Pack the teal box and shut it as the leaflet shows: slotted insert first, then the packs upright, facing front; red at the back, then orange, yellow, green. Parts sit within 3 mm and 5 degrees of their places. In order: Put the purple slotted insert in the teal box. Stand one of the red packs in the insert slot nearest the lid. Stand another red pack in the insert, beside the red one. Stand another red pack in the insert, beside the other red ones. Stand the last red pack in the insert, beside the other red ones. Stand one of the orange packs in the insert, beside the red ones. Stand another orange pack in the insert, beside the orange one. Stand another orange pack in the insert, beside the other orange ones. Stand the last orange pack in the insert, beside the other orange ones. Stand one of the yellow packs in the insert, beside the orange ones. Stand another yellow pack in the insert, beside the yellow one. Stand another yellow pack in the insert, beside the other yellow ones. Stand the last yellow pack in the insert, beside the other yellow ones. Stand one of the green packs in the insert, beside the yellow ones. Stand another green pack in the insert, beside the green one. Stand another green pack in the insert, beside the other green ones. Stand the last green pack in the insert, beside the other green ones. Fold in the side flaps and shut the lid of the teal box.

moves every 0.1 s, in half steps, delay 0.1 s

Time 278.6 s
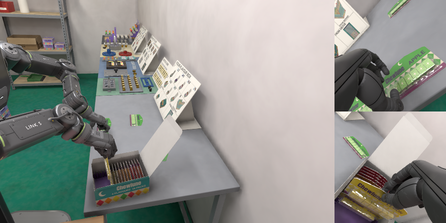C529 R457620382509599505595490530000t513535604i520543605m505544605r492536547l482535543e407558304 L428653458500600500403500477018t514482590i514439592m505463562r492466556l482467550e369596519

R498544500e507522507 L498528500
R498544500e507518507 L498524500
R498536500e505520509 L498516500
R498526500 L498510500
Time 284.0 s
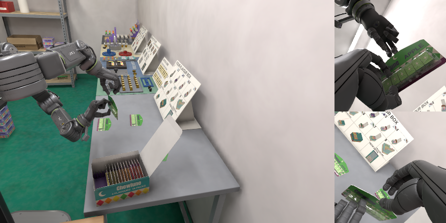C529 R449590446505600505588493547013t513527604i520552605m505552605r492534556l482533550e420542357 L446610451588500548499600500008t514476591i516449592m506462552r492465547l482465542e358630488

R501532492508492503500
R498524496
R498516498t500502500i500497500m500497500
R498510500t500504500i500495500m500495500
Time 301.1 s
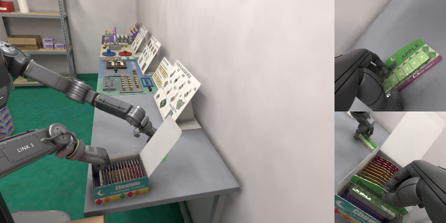C529 R451631380505599513594491533000t512536604i519545605m505545605r492536547l482535543e403566299 L498659442500600500400500491019t514482591i514439591m506463562r492467555l482468550e405602468

hold
R500504500 Lt500497500i500502501
R500510500500500502500 Lt500495500i500504501
R500518500 Li500505501
R498522500 Li500505501
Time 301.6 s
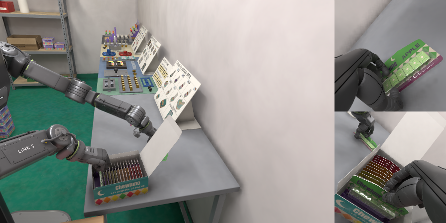C529 R451632380504599513594492533000t512536604i519545605m505545605r492536547l482535543e403567299 L498659442500600500400500491014t514479591i514442591m506463562r492467555l482468550e405602468

R498522500e505506507 Lt500503500i501505501
R500520502 Li501505500
R500512502 Li501505500
Li500505500
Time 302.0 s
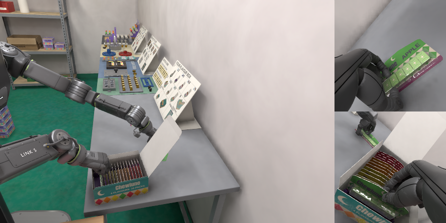C529 R452636380504599513594492533000t512536604i519545605m505545605r492536547l482535543e403568300 L498659442500600500400500491013t514480590i515448591m506463562r492467555l482468550e405602468

Lt500498500i500501500
Lt500494499i500503499m500501498r500499498l500499499
Lt501491498i501505497m500500497r500500497l501500498
Rt501510496i499495498m500494497 Li501506497l501500498
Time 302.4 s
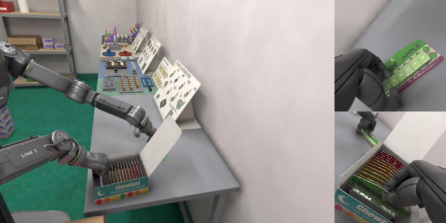C529 R452637380504599513594492533000t512536604i519545605m505545605r492536547l482535543e403568300 L498659442500600500400500491009t514478590i515449591m506463561r492466554l482467549e405602468

Rt500503499i500498499m500498499 Lt501492497i502509496m500500497r500500498l501500498
R500502500t500499500i500501500m500501500 Lr500500498l501500498
R500504502t500499500m500502500 Lm500500497r500500498l500500498
R498502502t500499500i500502500m500502500 L498498500r500500498l500500498
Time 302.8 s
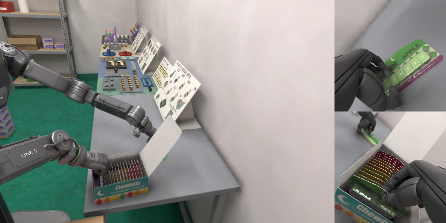C529 R452637380504599513594492533000t512534605i519546605m506546605r492536547l482535543e403568300 L498659442500600500400500491008t515477591i516449591m506463558r492466552l483467547e405602468

R498492502t500498500i500503500m500502500 L498482500
R498482502t500493500i500506500m500505500r500499501l500500501 L496460502500502498500m500500498r500500498l500499498
R497468506t500492500i500506500m500506500r500500503l501498502 L489424505503502488500
R496458514i500504500r500498505l500499504 L477398509507504477500
